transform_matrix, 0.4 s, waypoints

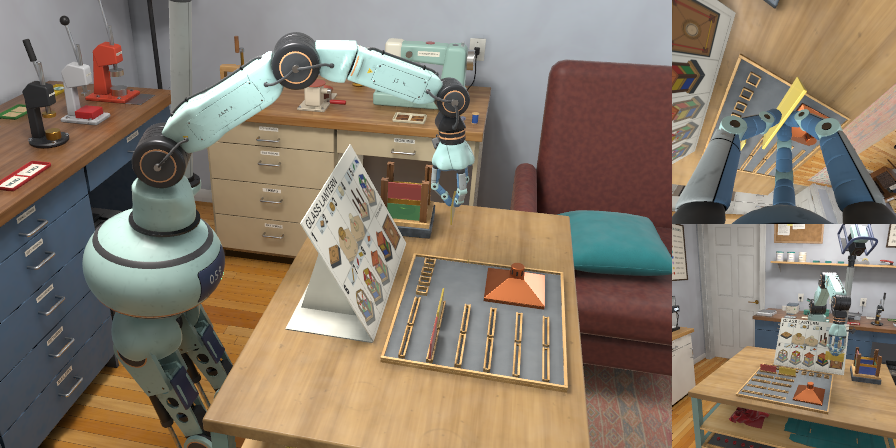R 637 173 1034, 12 -1 -99, 99 2 12, 1, tips 0 -12 146, 6 4 146, -6 4 146. Base. Camera 732 -1347 1780, -22 85 -48, 97 24 0
matrix: -0.023 0.993 0.115 0.637 1.000 0.024 -0.006 0.173 -0.009 0.115 -0.993 1.034; gripper: 0.001; thumb: 0.000 -0.012 0.146; index: 0.006 0.004 0.146; middle: -0.006 0.004 0.146
base: 0.000 0.000 0.000

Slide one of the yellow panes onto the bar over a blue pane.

matrix: -0.034 0.999 0.016 0.570 0.999 0.034 0.002 0.308 0.002 0.016 -1.000 1.073; gripper: 0.000; thumb: 0.000 -0.002 0.142; index: -0.004 -0.002 0.140; middle: 0.004 -0.003 0.140
